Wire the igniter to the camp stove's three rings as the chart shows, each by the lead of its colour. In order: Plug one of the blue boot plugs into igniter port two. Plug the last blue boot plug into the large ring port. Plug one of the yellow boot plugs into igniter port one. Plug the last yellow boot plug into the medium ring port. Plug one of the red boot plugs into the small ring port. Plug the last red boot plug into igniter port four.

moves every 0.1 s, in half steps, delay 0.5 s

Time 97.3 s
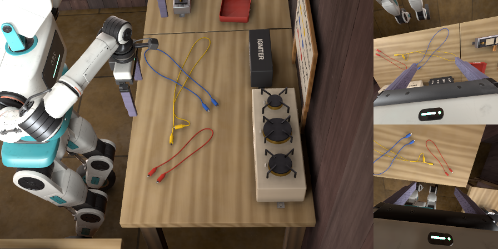C553 R434780486500600500495500400128e389725426 L455772581500600500505500600128e391722618

hold
B501500496
B503500486
B506500472
L502500496 B509500458
R500500496 B512499447
B513499439
L500500498 B514499433
B515499429
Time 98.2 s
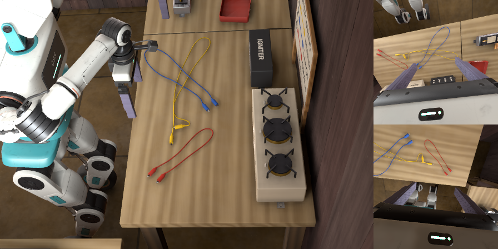C553 R433779483500600500492500400128e388725425 L457772578500600500508500600128e394722617

L500500498 B516499429
B515499432
L500500500 B513499437
B511500445
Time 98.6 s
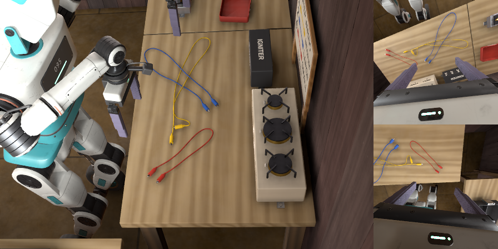C553 R430780464500600500475500403128e377725416 L471772554500600500525500597128e413722605

B510500456
B507500469
L502500502 B504500482
R500500502 L500500504
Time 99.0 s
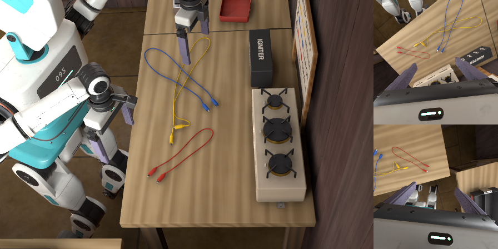C553 R422780443500600500455500411128e359725408 L481773521500600500545500589128e435722583

R502500504 L499500506
R502500502
L500500500
hold
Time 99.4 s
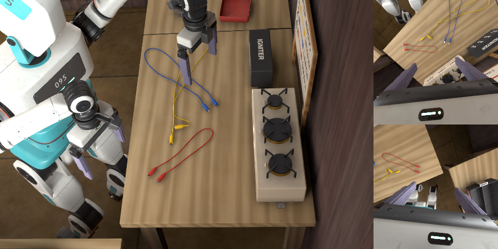C553 R416780432500600500444500417128e347725404 L484773502500600500556500583128e447722567

hold
hold
hold
hold
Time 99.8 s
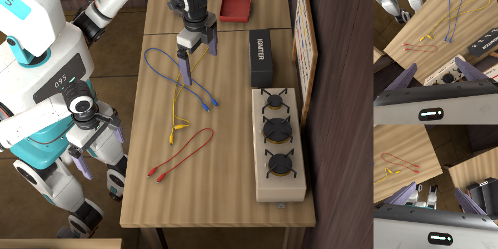C553 R416780432500600500444500417128e347725404 L484772503500600500556500583128e448722567

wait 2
L500504498
L503510494498502500500
L505516490498504498500
L505520486498506498500e512514499
L506526480496508498500e518520498
L506532476494510497500e518524500
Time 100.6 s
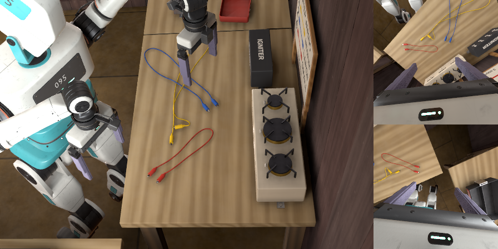C553 R416780432500600500444500417128e347725404 L483772503500600500556500583128e448722567

L506536472494512497500e520526500
L507540466492512495500e522530500
L505546462490512495500e522534502
L504548460488514495500e524538504
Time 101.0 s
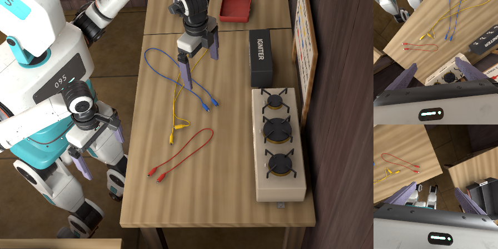C553 R416780432500600500444500417128e347725404 L484776500501600499559500581128e450724567

L504546456487516493500e526544504
L502546452483518492500e526548506
L501544448481518492500e523550510
L499540446477516490500e523554510
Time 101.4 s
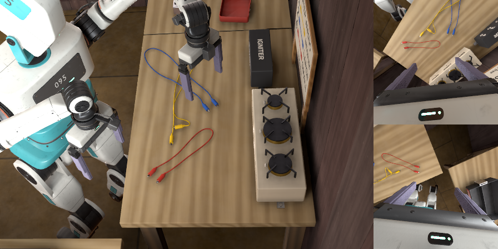C553 R416779432500600500444500417128e347725404 L486784494503600494566502575128e454729566

L497536444475516490500e521558514
L497528444471518489500e519562516
L495520443469518487500e514562521
L497510445467514485500e512566523
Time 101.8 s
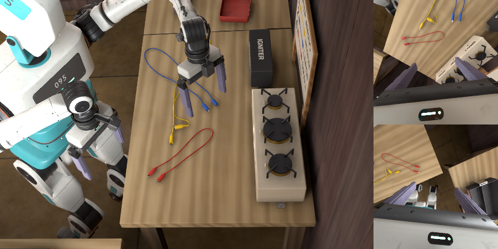C553 R416780432500600500444500417128e347725404 L486793486506599485573506568128e460739567

L497498445463514485500e510570523
L499486450459514482500e503566532
L502472458458510478500e499568532
Re498500500 L505456466456510476500e495568536
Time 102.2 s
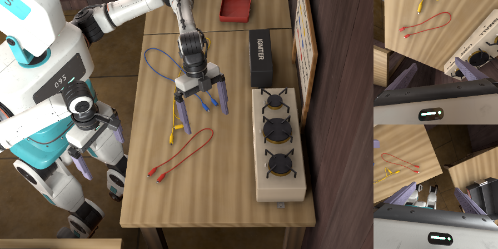C553 R416780432500600500444500417128e347725404 L486802472511593464583512554128e464752569

L506442474454508474500e488562541
Re500500500 L507432485455506470500e486558541
L506420497455506466500e482554539
L507408511455504462500e478554542
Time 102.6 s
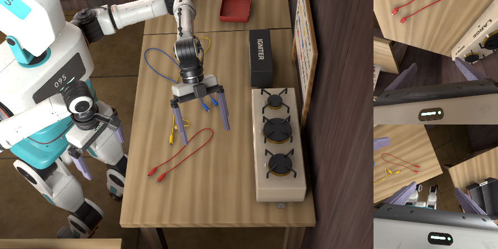C553 R416780432500600500443500417128e347725404 L485802460516577438590514541128e466766574

L506394525454502458500e474546544
L503386536456502452500e472542544
L500380548457500446500e470538541
L493376560459496440500e468534541
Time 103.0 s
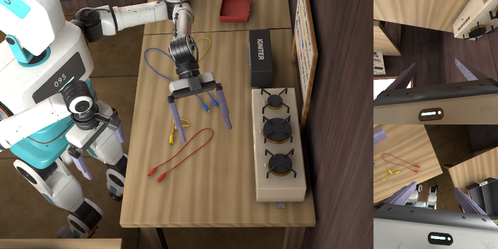C553 R416779432500600500444500417128e347725404 L486792454523552418594508532128e464780583

L482380571464496434500
L469390578468496429500
L453408576475496423500
L436430568481496422500
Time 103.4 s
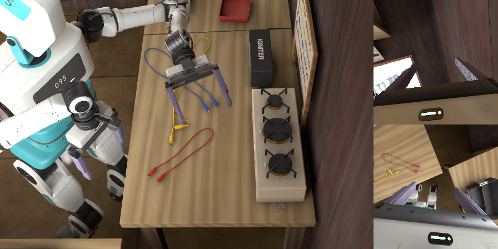C553 R415779432500600500444500417128e347725404 L487767459531507405594485530128e459790592

L422454559491496423500e469520529
L413482548499498422500
L411514534509500422500e469506529
L415540525515500423500e472500526
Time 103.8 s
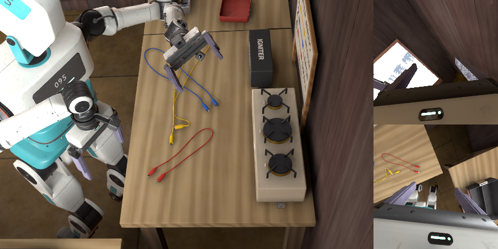C553 R416780432500600500444500417128e347725404 L483740474526466410577451541128e452796602

L424564517523502426500e474498526
L437584512530502430500e476494524
L453598512536500435500e476488526
L469610513540500439500e480484520
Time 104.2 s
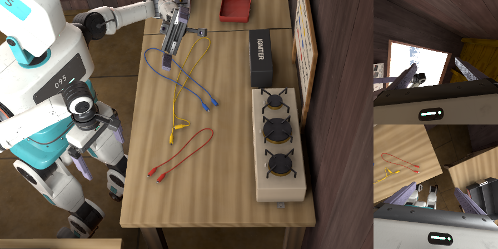C553 R415780432500600500444500417128e347726404 L466730488501451413535418546128e444798610

L484616519543500442500
L500618526545500446500
L515614535546498452500e486476517
L526608543548496456500e488472517
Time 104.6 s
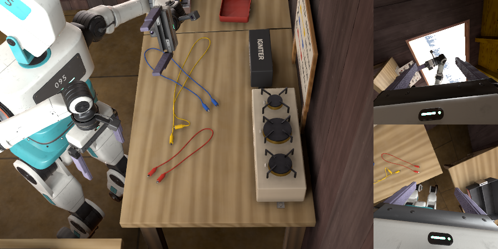C553 R416780432500600500444500417128e347725404 L449744492478474406483406530128e438797616

L534598549548496458500e493474511
L539586556546496462500e493476509
L543576560543494468500e491476511
L547562560541492472500e497478506
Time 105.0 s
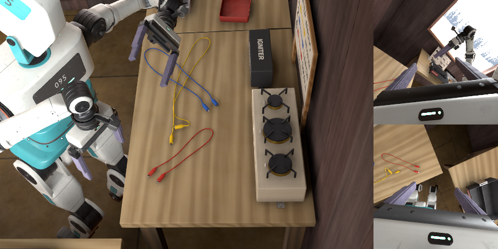C553 R416780432500600500444500417128e347725404 L445769497476516404442418501128e433795621

L547550560539492473500e500480504
L543540560534492475500e495482506
L539532556532492479500e500486504
L536522551528492482500e502484500
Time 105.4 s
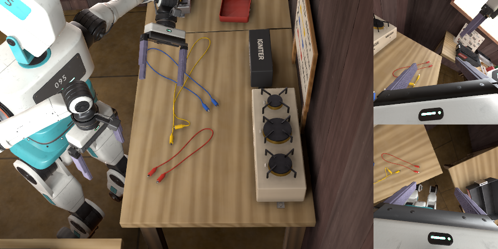C553 R416779432500600500444500417128e347725404 L452791508491554416420446474128e431790624

L532514545523492486500e502486500
L525512538521494488500e502490502
L521508532517496489500e500492504
L516506526513496493500e500494502
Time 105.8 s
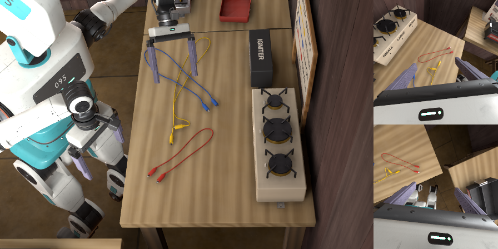C553 R416780432500600500444500417128e347725404 L461802520507574433414470458128e429787626

L511502517509496495500e500496502
L505500509
hold
hold
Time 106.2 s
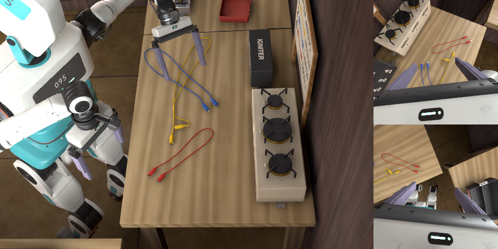C553 R416780432500600500444500417128e347725404 L469807531521584450414491450128e429784626

L502504500500500500460
L508518499500500500460
L518534500500500500460
L528554499
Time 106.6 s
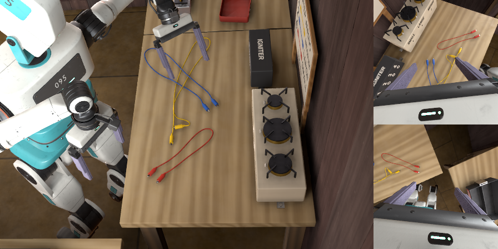C553 R416780432500600500444500417128e347725404 L472808536527587458415500447128e429783626

L536570499500500500460
L540578500500500500460
L542580500500498500460
L542580500500498500466
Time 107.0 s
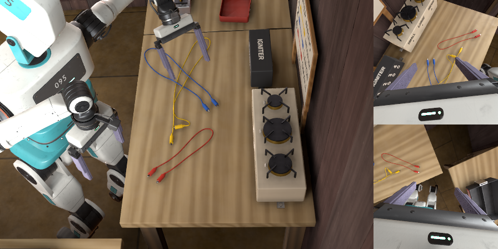C553 R415780432500600500444500417128e347725404 L473809536527587458415500447128e429784626

L540576500
L532560499498500498500
L522540498
L512520499
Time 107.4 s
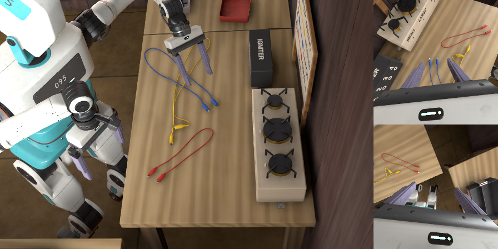C553 R416780432500600500444500417128e347725404 L481824535526587458415500447066e428785627

hold
hold
hold
hold
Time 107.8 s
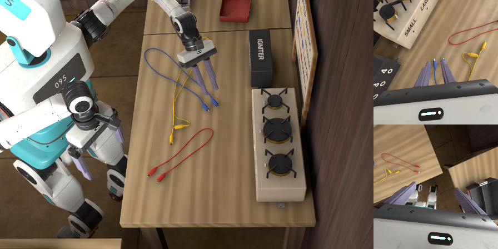C553 R416780432500600500444500417128e347725404 L489840535526587458415499447032e430783626

hold
hold
hold
L500518500
L500538500502502500500
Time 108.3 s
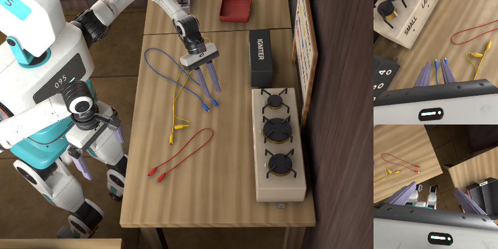C553 R416780432500600500444500417128e347725404 L491843535527586457415500447032e430782626

L500544502e504504496
L500538502e500506500
L502528500e502502498
L500522500e504496498
L500512500
hold
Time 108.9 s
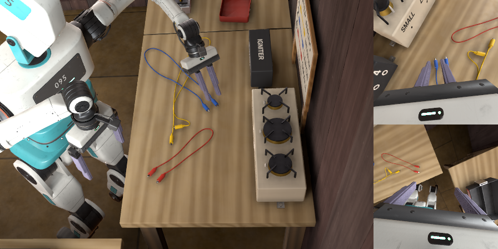C553 R416780432500600500444500417128e347725404 L491848535526587458415500447032e431782625

hold
L500500500500500500468
hold
hold
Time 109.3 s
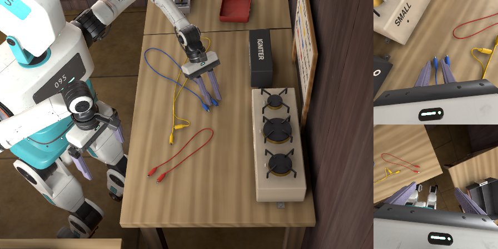C553 R416780432500600500444500417128e347725404 L491854535526587458415500447032e432782625

hold
hold
hold
hold
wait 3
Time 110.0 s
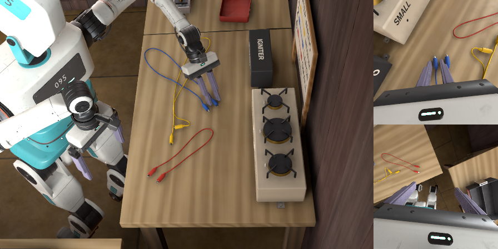C553 R416780432500600500444500417128e347725404 L491855535526587458415500447016e432782625

L500476500
L504452504500496500500
L515444531500482500500
L526450563500464500500
L536468588500450500500
L545486602500444500500e459534510
L546494609500440500500e465522509
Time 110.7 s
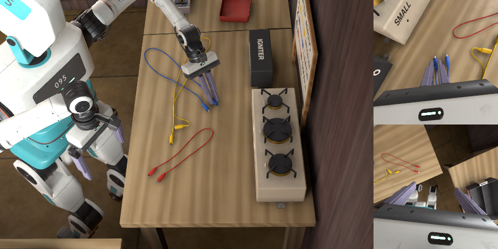C553 R416780432500600500444500417128e347725404 L491852535526587458415500447013e431783625

L544496610502438500500
L544494608502440500500
L545496604500442500500
L544504586502452500500
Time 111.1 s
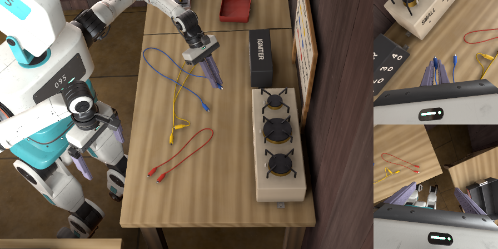C553 R416780432500600500444500417128e347725404 L496842548536587465430500428013e423791628

L541514562502466498500
L533520531502482498500
L525520510
L514512501
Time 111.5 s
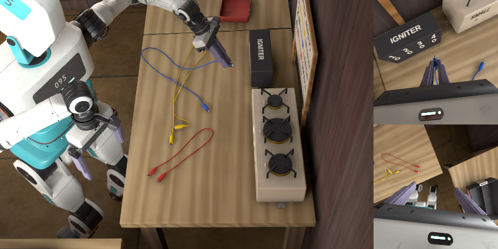C553 R416780432500600500444500417128e347725404 L506840572547587484469499405013e417796629

L504504498500500500500
L500500498
hold
hold
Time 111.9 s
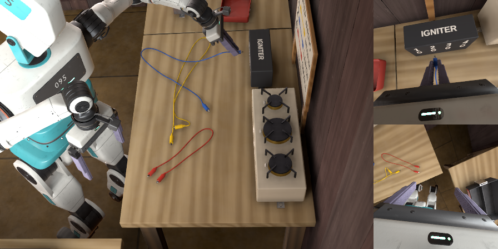C553 R416780432500600500444500417128e347725404 L514843585550587497495500400013e419795628

hold
hold
hold
L508500499
